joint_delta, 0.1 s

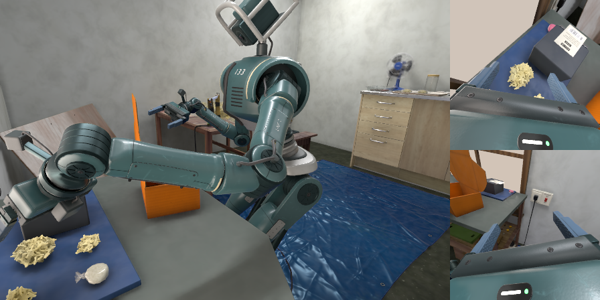R joints -14 21 17 140 -107 57 -54, 401 -187 145, 73 66 -16, 67 -65 37, 110. L joints 40 54 -11 68 -97 74 -46, 591 469 104, 61 -41 -68, -56 -83 -1, 101. Torso joints 318. Base. Camera 339 921 358, -18 -93 -31, -98 19 1

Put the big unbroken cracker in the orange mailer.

L566472456407497549403498 B500500500
